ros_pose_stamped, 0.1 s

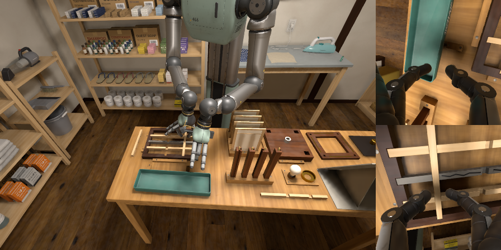R 428 70 59, 15 -6 -99, 53 -84 13, 21, tips 0 -20 145, 23 102 129, 0 19 146, -23 102 129. L 551 227 125, 42 -1 -91, -73 -60 -33, 21, tips 0 20 145, 23 -99 132, 0 -19 147, -23 -99 132. Base. Camera 961 526 794, -57 -46 -69, -60 80 -4
right_pose: {position: {x: 0.4284, y: 0.0701, z: 0.0586}, orientation: {x: 0.957, y: 0.279, z: 0.064, w: 0.051}}
right_gripper: {position: 0.0210}
right_thumb: {thumb_x: 0.0000, thumb_y: -0.0200, thumb_z: 0.1449}
right_index: {index_x: 0.0230, index_y: 0.1020, index_z: 0.1295}
right_middle: {middle_x: 0.0000, middle_y: 0.0187, middle_z: 0.1464}
right_ring: {ring_x: -0.0230, ring_y: 0.1024, ring_z: 0.1294}
left_pose: {position: {x: 0.5514, y: 0.2272, z: 0.1250}, orientation: {x: -0.873, y: 0.438, z: -0.194, w: 0.094}}
left_gripper: {position: 0.0211}
left_thumb: {thumb_x: 0.0000, thumb_y: 0.0202, thumb_z: 0.1445}
left_index: {index_x: 0.0230, index_y: -0.0992, index_z: 0.1322}
left_middle: {middle_x: 0.0000, middle_y: -0.0186, middle_z: 0.1468}
left_ring: {ring_x: -0.0230, ring_y: -0.0992, ring_z: 0.1322}
base: {forward: 0.0000, left: 0.0000, turn_left: 0.000}

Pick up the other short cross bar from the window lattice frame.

right_pose: {position: {x: 0.4282, y: 0.0707, z: 0.0553}, orientation: {x: 0.957, y: 0.279, z: 0.065, w: 0.050}}
right_gripper: {position: 0.0216}
right_thumb: {thumb_x: 0.0000, thumb_y: -0.0198, thumb_z: 0.1450}
right_index: {index_x: 0.0230, index_y: 0.1020, index_z: 0.1293}
right_middle: {middle_x: 0.0000, middle_y: 0.0185, middle_z: 0.1465}
right_ring: {ring_x: -0.0230, ring_y: 0.1024, ring_z: 0.1296}
left_pose: {position: {x: 0.5513, y: 0.2273, z: 0.1250}, orientation: {x: -0.873, y: 0.438, z: -0.194, w: 0.094}}
left_gripper: {position: 0.0215}
left_thumb: {thumb_x: 0.0000, thumb_y: 0.0211, thumb_z: 0.1446}
left_index: {index_x: 0.0230, index_y: -0.1026, index_z: 0.1289}
left_middle: {middle_x: 0.0000, middle_y: -0.0186, middle_z: 0.1466}
left_ring: {ring_x: -0.0230, ring_y: -0.1027, ring_z: 0.1288}
base: {forward: -0.0001, left: 0.0000, turn_left: 0.000}
